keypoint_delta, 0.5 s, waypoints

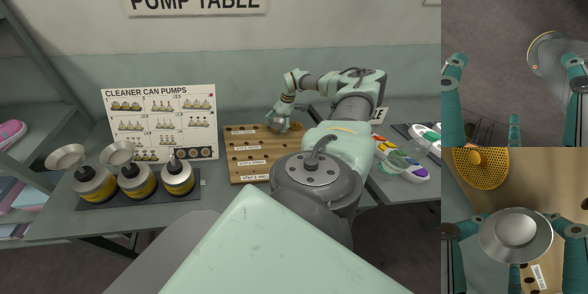R 296 545 639, 0 100 0, -69 0 -72, 72, tips 0 -46 146, 38 23 146, -37 22 146. L -459 379 -196, 0 100 0, 35 0 94, 142, tips 0 82 147, 71 -41 147, -71 -41 147. Base. Head -50 48. Camera 568, 0 74 67, 100 0 0

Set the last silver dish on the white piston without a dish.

R432437452489500489510500510t500509499i486490497m514491497 L500500499500500501500500501 B500500500
